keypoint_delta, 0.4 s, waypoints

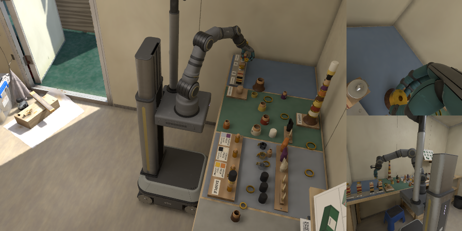R 466 1147 1670, -1 100 -1, 100 1 -9, 22, tips 12 20 105, 20 55 105, 5 55 105. Base. Camera 1318, 0 70 71, 100 -1 0

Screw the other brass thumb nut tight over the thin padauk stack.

R500506548518501498488500506t501514497i499494499m500493498 B500500500
